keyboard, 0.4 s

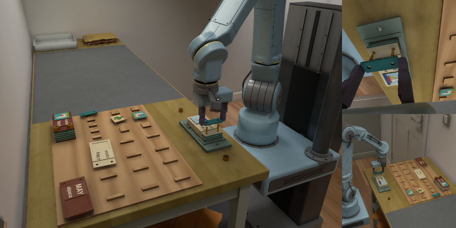R 90 387 722, -1 100 0, -92 -1 -39, 58. Camera 1247, 0 45 89, 100 1 0

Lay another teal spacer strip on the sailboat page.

> d2 f6 s3 x4
